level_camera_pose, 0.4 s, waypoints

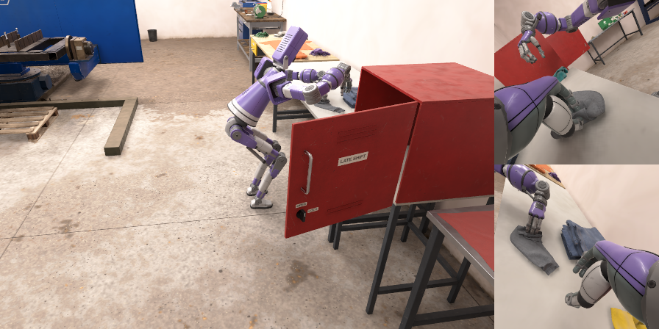R 644 749 2284, 5 100 8, 52 -9 85, 42, tips 15 18 125, 21 75 125, 4 75 126, -12 76 122. L 573 921 2610, -1 93 -37, 3 37 93, 7, tips 16 -40 121, 21 -61 124, 4 -64 123, -12 -62 122. Base. Camera 1742, 0 50 87, 100 0 0
R661687821505600508552491585042t500500500i500500500m500500500r500500500 L643730902499593463503537593007t500500500i500500500m500500500r500500500 B500500500

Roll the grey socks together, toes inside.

L643730902499589455503545589000t501494499i499506499m500504500r500503500
